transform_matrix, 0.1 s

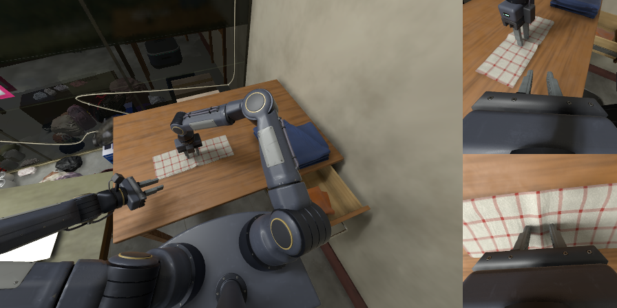R 526 28 794, 0 0 -100, 7 -100 0, 40. L 374 181 872, 36 -75 -56, -90 -43 0, 28. Base. Head -17 57. Camera 39 -19 1504, 51 -16 -84, -30 -96 0
right matrix: 0.998 0.065 0.001 0.526 0.065 -0.998 -0.004 0.028 0.000 0.004 -1.000 0.794; gripper: 0.040
left matrix: 0.241 -0.903 0.356 0.374 -0.506 -0.430 -0.747 0.181 0.828 0.000 -0.561 0.872; gripper: 0.028
base: 0.000 0.000 0.000
head: -0.300 1.001

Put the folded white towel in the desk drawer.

right matrix: 0.998 0.065 0.000 0.525 0.065 -0.998 -0.004 0.029 -0.001 0.004 -1.000 0.792; gripper: 0.034
left matrix: 0.241 -0.903 0.356 0.374 -0.506 -0.430 -0.747 0.182 0.828 0.000 -0.561 0.872
